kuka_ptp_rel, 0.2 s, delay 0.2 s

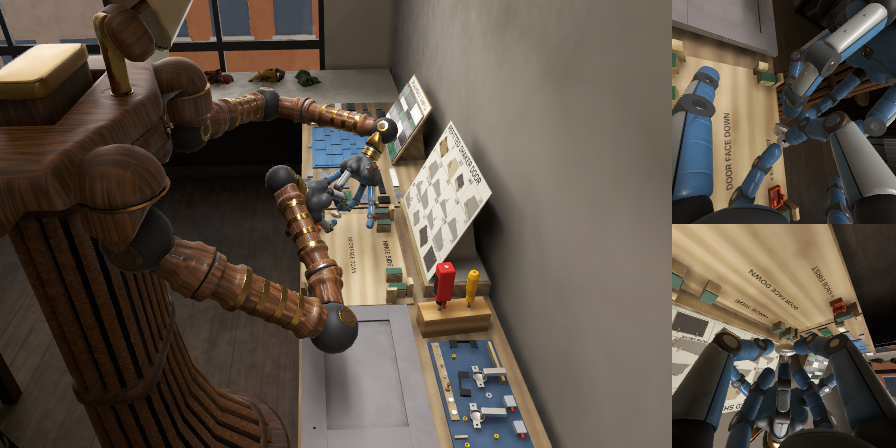R joints 3 52 -83 126 21 -91 9, 456 299 227, 46 54 -71, -21 84 50, 46, tips 0 -33 178, 33 0 179, 0 33 179, -33 0 179. L joints 72 78 -95 100 122 -101 81, 488 338 213, -54 -50 -68, -44 -53 73, 14, tips 0 16 164, 120 0 176, 0 -18 163, -126 0 173. Torso joints 401. Base. Camera 408 -1020 1097, 4 82 -57, 100 -5 -1

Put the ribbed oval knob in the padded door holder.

R: PTP_REL {A1 5.19, A2 -2.91, A3 -0.25, A4 3.45, A5 -0.36, A6 -2.24, A7 2.84}
R: GRIP(55.6)
L: PTP_REL {A1 2.66, A2 -0.09, A3 -0.14, A4 2.77, A5 -4.39, A6 0.79, A7 -4.67}
L: GRIP(0.0)
SET_torso({t1 0.9})
